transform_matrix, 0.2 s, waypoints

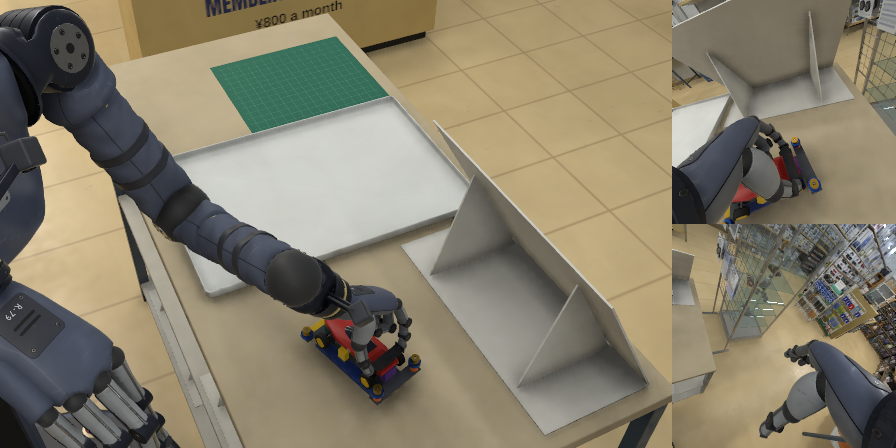R 472 -189 468, 0 0 -100, 100 0 0, 96, tips 15 -12 123, 21 106 124, 4 106 125, -13 107 122, -28 104 102. L 564 238 74, 29 -12 -95, -38 -92 0, 36, tips 15 -10 124, 15 -78 125, 6 -45 62, -10 -43 56, -22 -42 51. Base. Camera 789 -417 1010, -30 65 -70, 91 42 0
right matrix: 0.001 1.000 -0.001 0.472 1.000 -0.001 0.000 -0.189 0.000 -0.001 -1.000 0.468; gripper: 0.096; thumb: 0.015 -0.012 0.123; index: 0.021 0.106 0.124; middle: 0.004 0.106 0.125; ring: -0.013 0.107 0.122; little: -0.028 0.104 0.102
left matrix: 0.879 -0.381 0.285 0.564 -0.363 -0.924 -0.118 0.238 0.309 0.000 -0.951 0.074; gripper: 0.036; thumb: 0.015 -0.010 0.124; index: 0.015 -0.078 0.125; middle: 0.006 -0.045 0.062; ring: -0.010 -0.043 0.056; little: -0.022 -0.042 0.051
base: 0.000 0.000 0.000

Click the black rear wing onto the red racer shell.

left matrix: 0.879 -0.382 0.284 0.564 -0.363 -0.924 -0.118 0.238 0.308 0.001 -0.951 0.074; gripper: 0.021; thumb: 0.016 -0.024 0.123; index: 0.016 -0.065 0.123; ring: -0.010 -0.042 0.056
base: 0.000 0.000 -0.001
